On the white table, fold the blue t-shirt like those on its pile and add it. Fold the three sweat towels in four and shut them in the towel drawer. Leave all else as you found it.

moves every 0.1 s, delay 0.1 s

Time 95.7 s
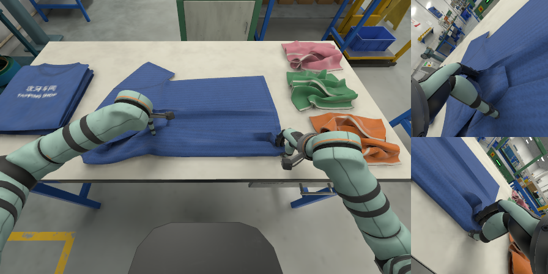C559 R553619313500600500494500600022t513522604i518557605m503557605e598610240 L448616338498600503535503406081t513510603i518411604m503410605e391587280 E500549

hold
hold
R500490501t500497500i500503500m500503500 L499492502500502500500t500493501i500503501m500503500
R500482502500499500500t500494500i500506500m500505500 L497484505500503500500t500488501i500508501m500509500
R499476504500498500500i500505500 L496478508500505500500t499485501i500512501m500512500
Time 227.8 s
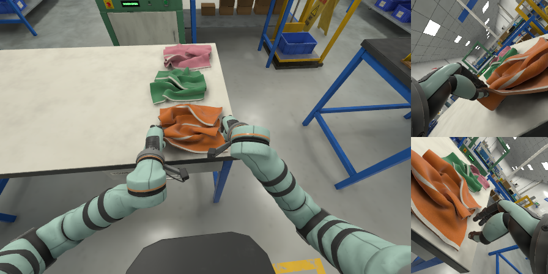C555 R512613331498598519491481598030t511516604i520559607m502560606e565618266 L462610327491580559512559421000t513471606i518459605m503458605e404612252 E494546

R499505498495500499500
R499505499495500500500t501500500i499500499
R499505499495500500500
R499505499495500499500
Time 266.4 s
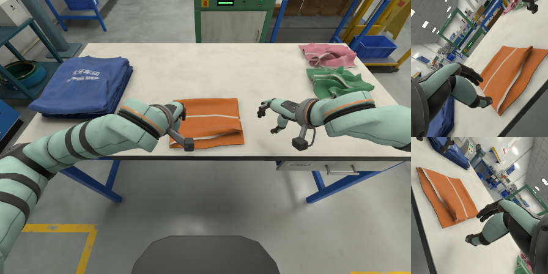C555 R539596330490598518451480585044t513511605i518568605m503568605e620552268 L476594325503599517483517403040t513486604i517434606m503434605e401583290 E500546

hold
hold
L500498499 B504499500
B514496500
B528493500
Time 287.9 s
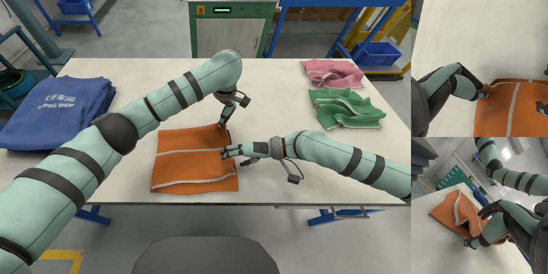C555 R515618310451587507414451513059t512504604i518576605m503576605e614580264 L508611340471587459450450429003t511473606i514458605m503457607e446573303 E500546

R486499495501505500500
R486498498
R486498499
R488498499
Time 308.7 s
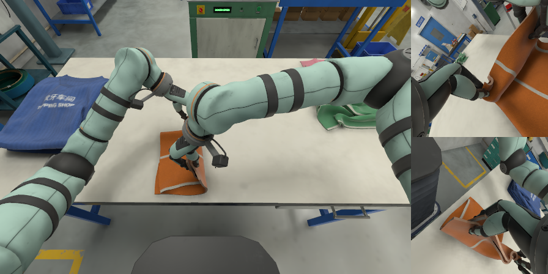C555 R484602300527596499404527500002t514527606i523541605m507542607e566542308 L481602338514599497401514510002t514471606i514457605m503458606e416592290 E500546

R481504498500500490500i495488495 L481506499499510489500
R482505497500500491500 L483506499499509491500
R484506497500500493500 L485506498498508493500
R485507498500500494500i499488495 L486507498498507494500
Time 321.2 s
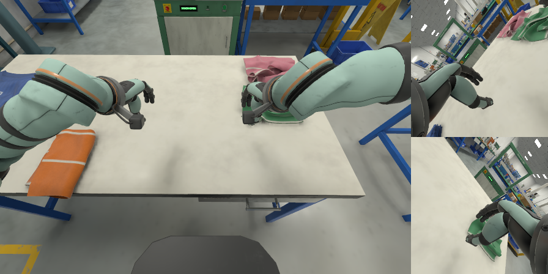C555 R522581327498600508482492598044t512511604i518568605m503568605e599521288 L457579327503598517482518403043t513489605i518433605m504433606e386573284 E500546

B494434500
B494437500
B495441500
B495445500
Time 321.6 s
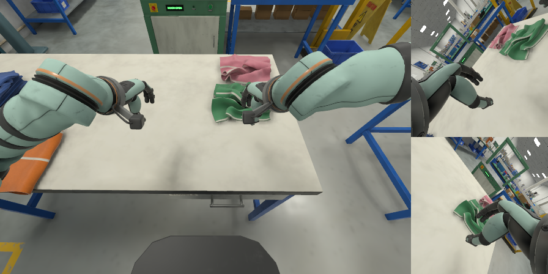C555 R522582327498600508482492598044t512511604i518568605m503568605e598521288 L457579327503598517482518403043t513489605i518433605m504433606e385573284 E500546

B496450500
B496456500
B497463500
B497469501
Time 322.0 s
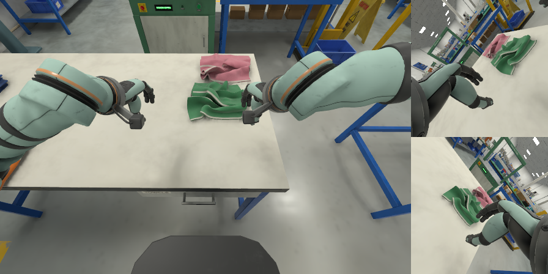C555 R522582327498600508482492598044t512511604i518568605m503568605e599520288 L457579327503598517482517403043t513489605i518433605m504433606e387573284 E500546

B498476501
B499483500
B499491500
hold
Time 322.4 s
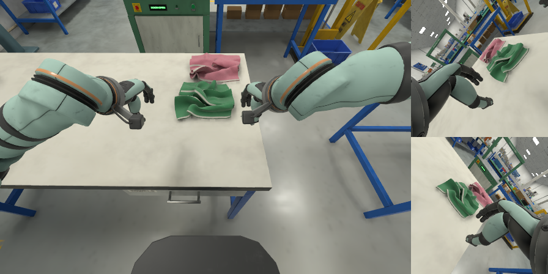C555 R522581327498600508482492598044t512511604i518568605m503568605e598520289 L457579327503598517482518403043t513489605i518433605m504433606e385573284 E500546

hold
R498501503500498500500t500502500i500498500m500498500 L502504501501500500500t500501500i500498500m500498500
R501506508500496500500t500505500i500495500m500495500 L509510505503500500500t500507500i500493500m500493500
R502510514501494500500i500495500m500495500 L514516509504500499500t500513500i500488500m500487500
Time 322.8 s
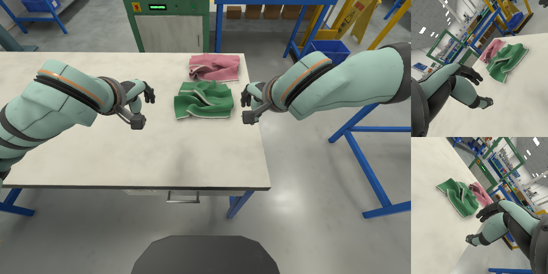C555 R522582327498600508481492598044t512511604i518567605m503567605e600521289 L458580327503598518482518403044t513489605i518433605m504433606e387574284 E500546

R501512518501492500500t500504500i500495500m500495500 L516521512506500499500t500512500i500489500
R500515520501490501500t500501500i500498500m500499500 L518525514507500499500
R499517521501489501500t500506499i500495499m500498499 L519526516508500498500
R500518521501489500500t500501500i500499500m500499500 L519526519508500498500
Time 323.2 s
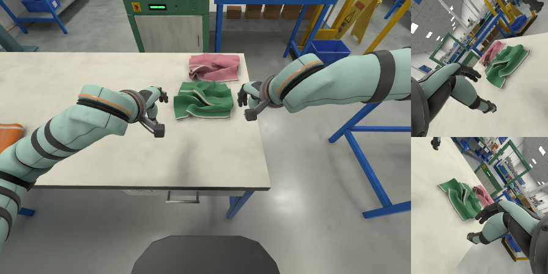C555 R522588335497600508469491595033t513516605i518562606m503562605e600527289 L464589333504597525483526405068t512501605i518420605m504420606e393585283 E500546

R500519521501490500500t500506499i500495499m500497499 L518525520508501498500
R499519520501490501500t500499500i500501500m500499500 L518524521508501498500
R498520520501490501500 L518523522508500499500
R497520519501490501500 L517522524507500499500
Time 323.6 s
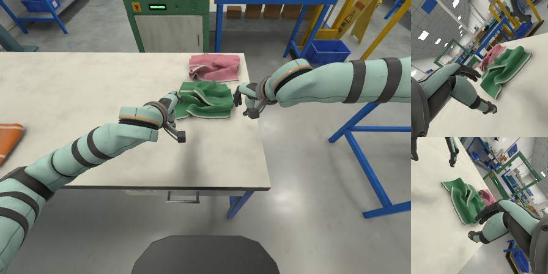C555 R522597345496600508454491589027t513520604i518558605m503560605e600534292 L473601343507593536483536408070t512502605i518420605m504420606e399593281 E500546

R495521518501490500500 L516521526507500498500
R495520516501491500500e487510510 L515519525507500498500e513501507
R495517514501493501500 L512516523506500499500
R495513510501495501500 L509511518504501499500
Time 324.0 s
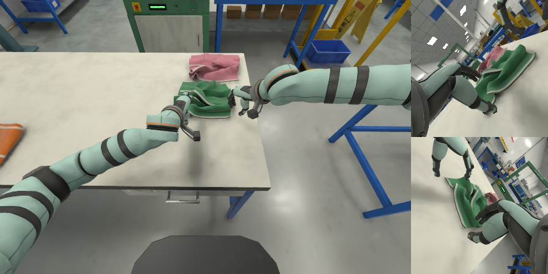C556 R520607353495600508442490581030t513518604i518560605m503560605e596540295 L480611355508589545484546412070t512502605i518420605m504420606e405595283 E500546

R496509506500496500500 L506507512503501499500
R498504503 L503502506
hold
hold
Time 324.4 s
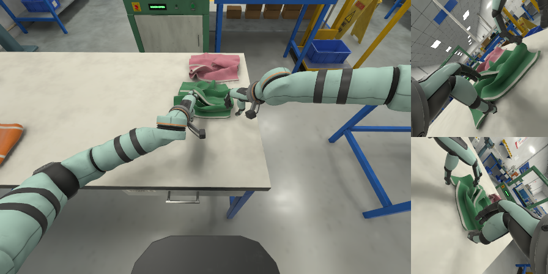C556 R518612357494599508437490577030t513518604i518560605m503560605e592542297 L483615361509587549484549415070t512502605i518420605m504420606e409595285 E500546

R500498498
hold
R500499499500499500500 L500499499
R500500499500498500500 L500500500
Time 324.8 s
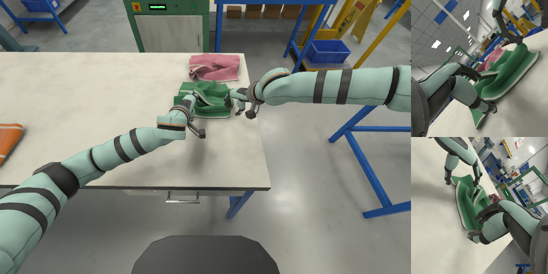C556 R518612357494599508437490577030t513518604i518560605m503560605e593542297 L483615361509587549484550415070t512502605i518420605m504420606e409595285 E500546

R500502500500497500500
R499503500500497500500 L500500500501500500500
R499504500500496500500 L499502501
R499505501500496499500 L499502501
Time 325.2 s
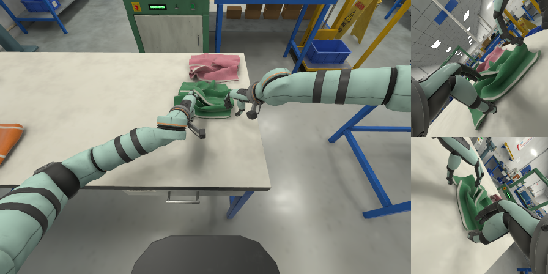C556 R518613358493599507434490574030t513518604i518560605m503560605e592543298 L483616361509587549484550415070t512502605i518420605m504420606e409595285 E500546

R499506501499496499500 L500501501
R499507500499496500500 L500502502500499500500
R499508501500496500500 L500502504
R499510501501497500500 L500502505
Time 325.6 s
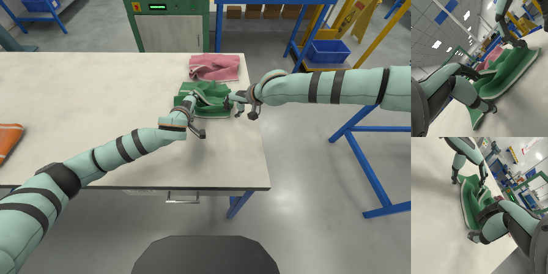C556 R518617358494600506429491570030t513518604i518560605m503560605e590543299 L483617363509587549485550415070t512502605i518420605m504420606e410596285 E500546

R499509501500498500500 L500501505
R499507501500498500500 L499500506
R499505500 L499499508
R499504500500500499500 L499499509
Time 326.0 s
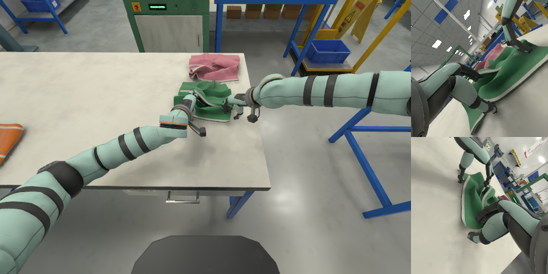C556 R518621360493600506426491567030t513518604i518560605m503560605e588546300 L483618365509587549485550415070t512502605i518420605m504420606e411595286 E500546

R499502500 L499499510
R499501500 L499499510
L499499507
L499499505
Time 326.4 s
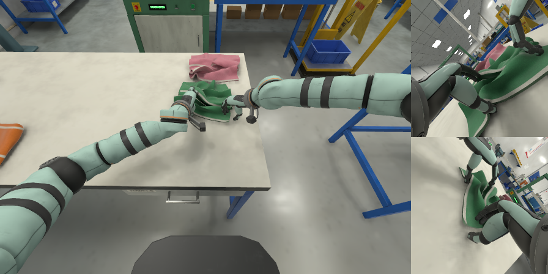C555 R518623360494600506426492567030t513518604i518560605m503560605e587547300 L483618370509587549485550415070t513502605i518420605m504420606e412593288 E500546

hold
Rm500501501
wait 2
R499497498
R499496497
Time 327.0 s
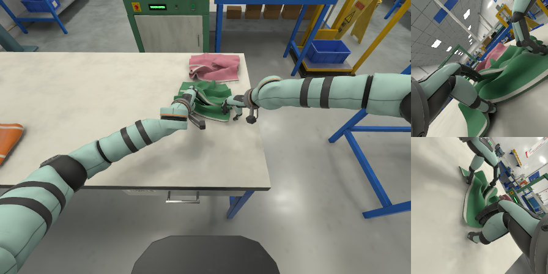C555 R518623360494600506426492567030t513518604i518560605m503560605e587547300 L483618372509587549485550415070t513502605i518420605m504420606e413593288 E500546

R500495495
R500495493
R498497492
R497498491 Lt500500499
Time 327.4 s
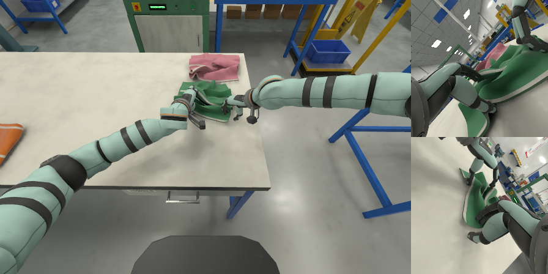C555 R518622359494600506426492567030t513518604i518560605m503561606e589546300 L483618372509587549485550415070t513502605i518420605m504420606e413593288 E500546

R498500492
R499502494
R499503496
R499502497
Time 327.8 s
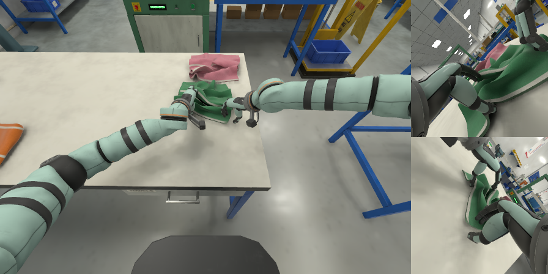C556 R517622356494600506426492567030t513518604i518560605m503561606e590547299 L482619372509587549485550415070t513502604i518420605m504420606e413593288 E500546

R499501498
Lt500500501
hold
Rm500500499
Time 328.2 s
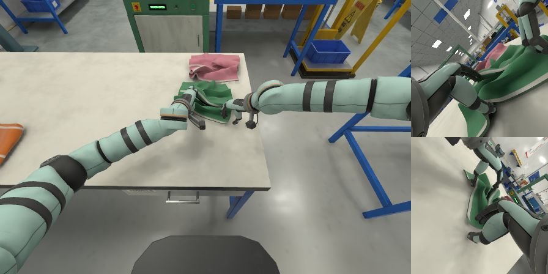C555 R517623356494600506426492567030t513518604i518560605m503561606e590548299 L482618372509587549485550415070t513502604i518420605m504420606e413593288 E500546

Rt500500501
Rt500502501i500498501m500497500 Lt500501500
R499499499t500504500i500496500m500496500
R498500500501500501500t500505500i500495500
R497500501502500502500t500506500i500494500m500495500
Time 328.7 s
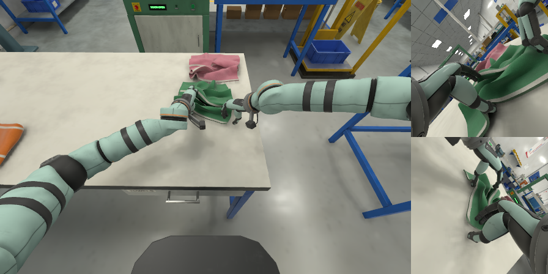C555 R517623356494600506426492567026t513520605i518558605m503558605e589548299 L482618372509587549485550415069t513502605i518420605m504420606e413593288 E500546

R497500501502500502500t500505500i500495500m500496500
R497500501502500502500t500505500i500495500m500496500
R498500501502500502500t500505500i500494500m500495500 Lt500502500
R498500501502500503500t500505500i500495500
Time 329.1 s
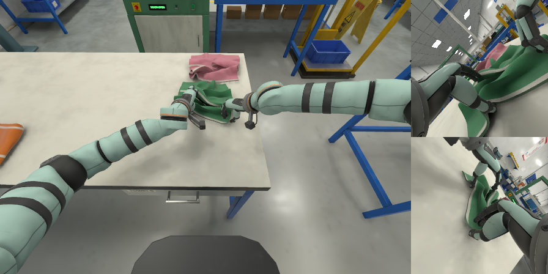C555 R516623357491599508427488567017t513524605i518553605m503554605e590549299 L482618372509587549485550415069t513502605i518420605m504420606e413593288 E500546

R498500501503500503500t500505500i500494500m500496501 Lt500502499
R498500500504500504500t500506500i500494500m500495500
R498501500505500505500t500506500i500494500m500495500
R498501500505500505500t500506500i500493499m500494500
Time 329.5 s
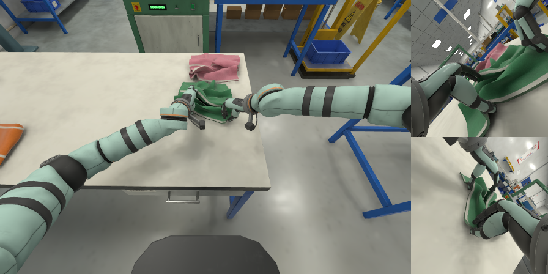C555 R515623358487598512427482566006t512529605i518547606m503549606e591552298 L483618372509587549485550415070t513502605i518420605m504420606e413593288 E500546

R499501499503500504500t500506500i500493498m500495500 Lt500502500
R499501499502500502500t501507500m500495500
R499500500501500501500t501507499m500494499
Rt501507498i499497499m500498499
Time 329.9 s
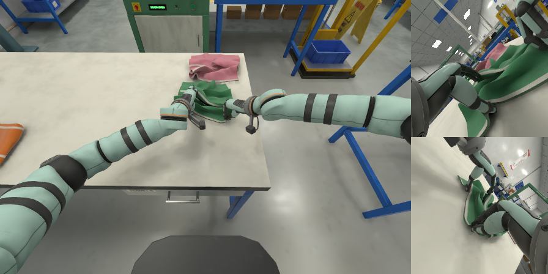C555 R514623358481597517428475565000t512534606i518541605m503543606e594557296 L482618372509587549485550415070t513502604i518420605m504420606e413593289 E500546

R499499499t502514495i498492496m501494497
Rt503520492i498487494m501493496
Rt503520492i498487494
hold
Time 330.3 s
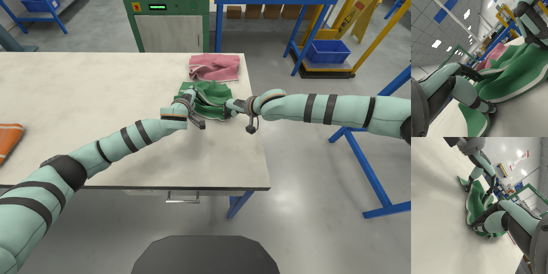C555 R514623358481597517428474565000t510538605i517540605m504541605e594557296 L483618372509587549485550415070t513503604i518420605m504420606e413593288 E500546

Rm500493497
Rt504517493
hold
R500499499
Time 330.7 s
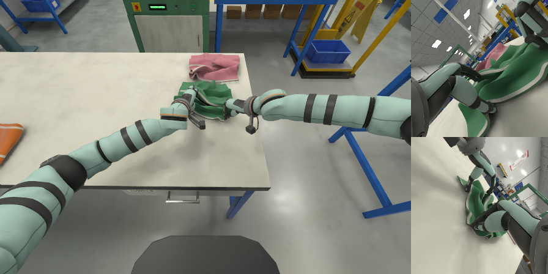C555 R514623358481597517428474565000t510540604i518539604m502541606e594557296 L483618372509587549485550415070t513502604i518420605m504420606e413593288 E500546

hold
R500497500t504514495i498491496m502495497
R500494502t503501499i500501500m501503499 Lt500501500
R500491502500501499500t502487501i500513502m501513500
R500488501500502500500t502483501i498519501m499517500
